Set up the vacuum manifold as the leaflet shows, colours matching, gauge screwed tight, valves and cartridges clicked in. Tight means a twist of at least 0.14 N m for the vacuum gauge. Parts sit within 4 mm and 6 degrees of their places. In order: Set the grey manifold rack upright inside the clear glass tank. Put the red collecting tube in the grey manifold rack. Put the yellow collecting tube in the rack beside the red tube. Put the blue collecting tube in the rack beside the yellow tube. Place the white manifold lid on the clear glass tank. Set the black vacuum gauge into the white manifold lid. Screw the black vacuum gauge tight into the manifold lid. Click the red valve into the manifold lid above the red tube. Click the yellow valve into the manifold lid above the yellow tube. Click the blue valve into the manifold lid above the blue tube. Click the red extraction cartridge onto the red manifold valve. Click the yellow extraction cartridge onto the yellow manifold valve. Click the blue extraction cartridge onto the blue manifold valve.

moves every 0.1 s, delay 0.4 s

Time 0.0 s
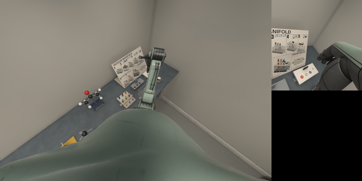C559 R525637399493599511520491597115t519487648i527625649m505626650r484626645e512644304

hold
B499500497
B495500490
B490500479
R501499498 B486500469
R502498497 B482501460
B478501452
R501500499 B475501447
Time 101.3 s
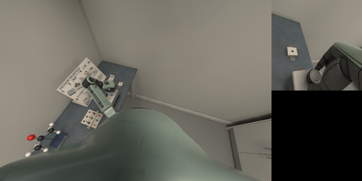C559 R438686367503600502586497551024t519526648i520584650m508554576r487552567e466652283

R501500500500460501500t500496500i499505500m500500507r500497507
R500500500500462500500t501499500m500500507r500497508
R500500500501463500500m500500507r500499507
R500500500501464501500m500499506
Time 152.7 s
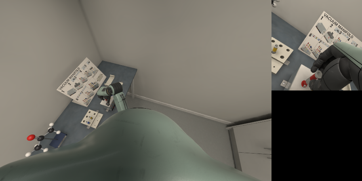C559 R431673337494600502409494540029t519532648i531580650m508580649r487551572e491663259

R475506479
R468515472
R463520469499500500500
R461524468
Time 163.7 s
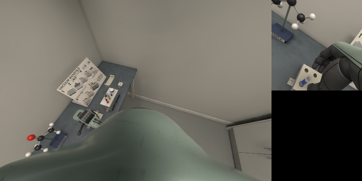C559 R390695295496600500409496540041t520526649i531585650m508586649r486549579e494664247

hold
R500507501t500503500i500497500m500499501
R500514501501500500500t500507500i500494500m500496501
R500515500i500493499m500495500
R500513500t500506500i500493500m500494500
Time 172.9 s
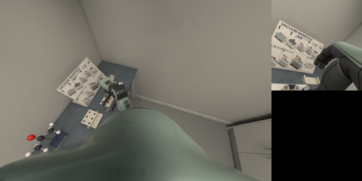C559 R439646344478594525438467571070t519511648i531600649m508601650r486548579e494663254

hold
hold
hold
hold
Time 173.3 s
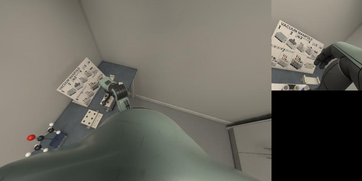C559 R439646344478594525438467571070t519511648i531600649m508601650r486548579e494663254

hold
hold
hold
hold
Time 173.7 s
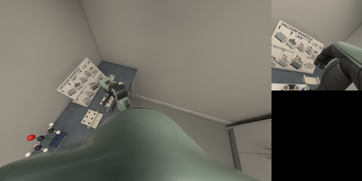C559 R439646344478594525438467571070t519511648i531600649m508601650r486548579e494663254

done
